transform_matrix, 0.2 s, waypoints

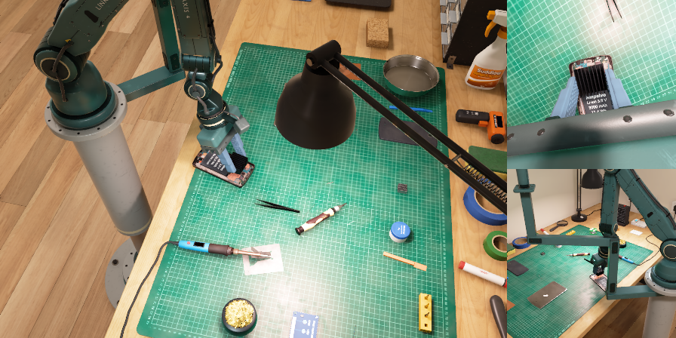R 233 242 53, 29 17 -94, 50 -87 0, 39. Camera 814 -69 892, -51 32 -80, 54 84 -1
matrix: 0.817 0.498 0.291 0.233 0.469 -0.867 0.167 0.242 0.335 0.000 -0.942 0.053; gripper: 0.039

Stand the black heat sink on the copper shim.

matrix: 0.817 0.498 0.291 0.233 0.469 -0.867 0.167 0.242 0.335 0.000 -0.942 0.033; gripper: 0.033
